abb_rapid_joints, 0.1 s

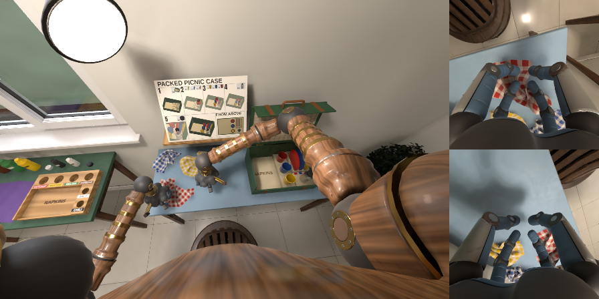R joints 17 68 -123 107 57 -68 4, 438 45 109, 0 0 -100, -15 99 0, 31, tips 0 -25 179, 26 0 179, 0 26 179, -26 0 179. L joints -61 -36 46 117 25 -90 -41, 386 332 54, 0 0 -100, -48 88 0, 33, tips 0 26 179, 26 0 179, 0 -26 179, -26 0 179. Torso joints 556. Base. Camera 104 -7 1007, 53 -7 -84, -13 -99 0
T_ROB_R: MoveAbsJ [17.4,68.3,-122.7,106.7,57.3,-67.9,3.5], vmax, fine, tool0;
T_ROB_R: g_MoveTo 31.5;
T_ROB_R: Set_thumb [0.0,-25.4,179.0];
T_ROB_R: Set_index [25.5,0.0,179.1];
T_ROB_R: Set_middle [0.1,25.7,179.2];
T_ROB_R: Set_ring [-25.8,0.0,179.2];
T_ROB_L: MoveAbsJ [-60.8,-35.5,46.0,116.8,24.7,-90.1,-40.5], vmax, fine, tool0;
T_ROB_L: g_MoveTo 32.7;
T_ROB_L: Set_thumb [0.0,26.3,178.8];
T_ROB_L: Set_index [26.1,0.3,179.1];
T_ROB_L: Set_middle [0.3,-26.1,179.1];
T_ROB_L: Set_ring [-25.6,-0.2,179.0];
Set_torso [556.3];
Set_base [0.0,0.0,0.0];

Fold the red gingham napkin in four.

T_ROB_R: g_MoveTo 31.8;
T_ROB_R: Set_index [26.0,0.0,178.4];
T_ROB_R: Set_middle [0.1,26.1,178.5];
T_ROB_R: Set_ring [-26.0,0.0,179.3];
T_ROB_L: MoveAbsJ [-60.7,-35.5,45.8,116.4,24.6,-89.8,-40.6], vmax, fine, tool0;
T_ROB_L: g_MoveTo 33.0;
T_ROB_L: Set_thumb [0.0,26.5,179.2];
T_ROB_L: Set_index [26.5,0.3,179.3];
T_ROB_L: Set_middle [0.3,-26.5,179.2];
T_ROB_L: Set_ring [-26.0,-0.2,179.2];
Set_base [0.0,0.2,0.0];
